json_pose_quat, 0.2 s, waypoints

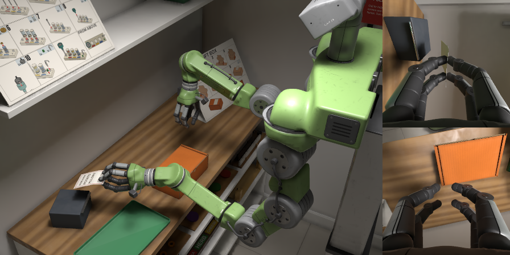R 574 -166 1061, 3 11 -99, 17 98 11, 20, tips 18 -18 147, 18 18 146, -18 18 147, -18 -18 146. L 675 227 1028, 92 36 -13, 12 4 99, 0, tips 18 7 146, 18 -4 146, -18 -5 146, -18 6 146. Base. Camera -94 1002 1961, 40 -72 -57, -87 -48 0
{"right": {"position": [0.574, -0.166, 1.061], "rotation": [0.010, 0.084, 0.995, 0.054], "gripper": 0.020, "thumb": [0.018, -0.018, 0.147], "index": [0.018, 0.018, 0.146], "middle": [-0.018, 0.018, 0.147], "ring": [-0.018, -0.018, 0.146]}, "left": {"position": [0.675, 0.227, 1.028], "rotation": [0.372, 0.425, 0.618, 0.546], "gripper": 0.000, "thumb": [0.018, 0.007, 0.146], "index": [0.018, -0.004, 0.146], "middle": [-0.018, -0.005, 0.146], "ring": [-0.018, 0.006, 0.146]}, "base": [0.000, 0.000, 0.000]}

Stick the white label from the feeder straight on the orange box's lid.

{"right": {"position": [0.584, -0.143, 1.066], "rotation": [0.032, 0.084, 0.994, 0.056], "gripper": 0.019, "thumb": [0.018, -0.019, 0.147], "index": [0.018, 0.018, 0.147], "ring": [-0.018, -0.018, 0.147]}, "left": {"position": [0.617, 0.126, 1.028], "rotation": [0.396, 0.480, 0.598, 0.505], "thumb": [0.018, -0.001, 0.143], "index": [0.018, 0.009, 0.139], "middle": [-0.018, 0.007, 0.140], "ring": [-0.018, -0.007, 0.140]}, "base": [0.000, 0.000, 0.001]}
